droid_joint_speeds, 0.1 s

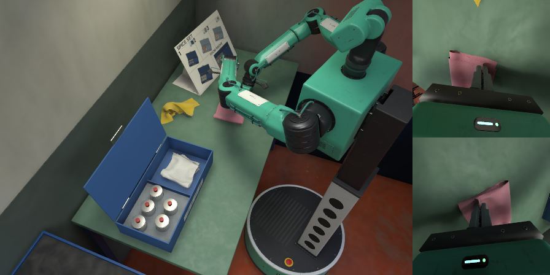R joints 78 35 -112 98 -84 43 -143, 519 -75 885, -11 43 -90, -30 85 44, 3. L joints 69 -12 -97 39 -107 99 75, 623 -41 882, -18 41 -89, 30 -84 -45, 3. Torso joints 762. Base. Camera -140 946 2135, 42 -46 -78, -75 -66 -1

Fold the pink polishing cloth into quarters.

[-0.10, 0.04, 0.05, -0.08, 0.12, -0.04, -0.20, 1.00, -0.04, -0.18, -0.04, -0.33, -0.03, -0.02, -0.11, 1.00, 0.000, 0.000, 0.000, 0.00]
